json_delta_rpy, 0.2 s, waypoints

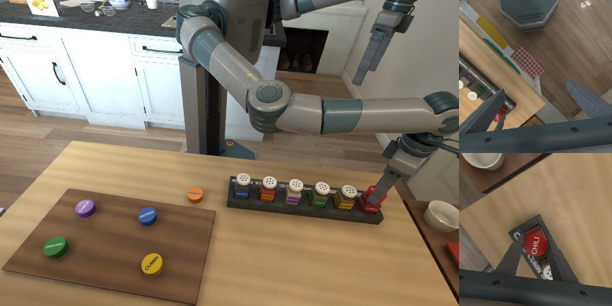R 777 -222 101, 0 0 -100, -4 -100 0, 46. L 586 -16 318, 0 0 -100, 0 100 0, 128. Base. Camera 703 -799 593, -45 58 -68, 75 65 5

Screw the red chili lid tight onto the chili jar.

{"right": {"position": {"x": -0.7, "y": 0.3, "z": -0.2}, "rotation": {"roll": 0.0, "pitch": 0.1, "yaw": -38.0}, "grip": 0.29}, "left": {"position": {"x": -0.1, "y": 0.0, "z": 0.0}, "rotation": {"roll": 0.0, "pitch": -0.1, "yaw": 0.0}}}
